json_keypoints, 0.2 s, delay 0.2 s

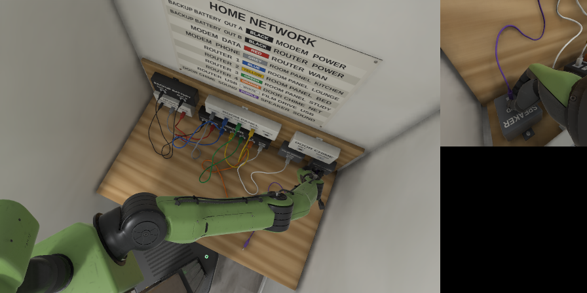R -10 -774 870, 2 -87 -50, 51 44 -74, 8, tips 15 31 124, 16 64 125, 7 44 71, -10 41 64. Base. Camera -56 -296 2063, 27 -15 -95, -49 -87 -1
{"arm": {"points": [-12.1, -670.1, 930.4, -16.8, -780.1, 880.9, -2.6, -767.8, 860.1], "thumb": [15.4, 31.0, 124.4], "index": [15.5, 64.0, 125.2], "middle": [6.6, 44.0, 70.8], "ring": [-9.8, 40.9, 64.1]}, "base": [0.0, 0.0, 0.000]}

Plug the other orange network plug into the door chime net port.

{"arm": {"points": [-9.4, -662.9, 946.9, -15.0, -769.6, 890.5, -1.9, -756.0, 870.3], "thumb": [15.1, 31.2, 124.6], "index": [15.4, 63.6, 125.1], "middle": [6.6, 44.0, 72.8], "ring": [-9.9, 40.7, 65.5]}}
